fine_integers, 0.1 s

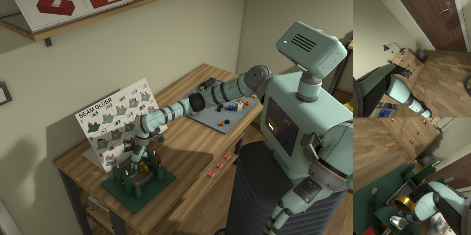R 559 -195 83, -21 -15 -97, 77 58 -26, 34, tips 13 18 104, 19 69 106, 3 60 105. L 318 392 475, 0 0 -100, -94 -34 0, 81, tips 13 10 103, 18 -89 104, 3 -90 105. Base. Camera 608 659 992, -18 -77 -61, -97 23 0
55942,-19505,8251,-13418,-26827,3511,3385,1261,1809,10410,1931,6897,10553,348,6013,10494,31840,39151,47543,25707,-18033,9,8060,1268,1031,10332,1784,-8903,10426,344,-8953,10525,0,0,0

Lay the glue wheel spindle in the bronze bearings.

55896,-19513,8305,-13425,-26831,3516,3101,1277,1775,10411,1731,6284,10455,302,6055,10502,31759,39163,47566,25712,-18037,16,8060,1268,1031,10332,1784,-8903,10426,344,-8953,10525,3,2,3
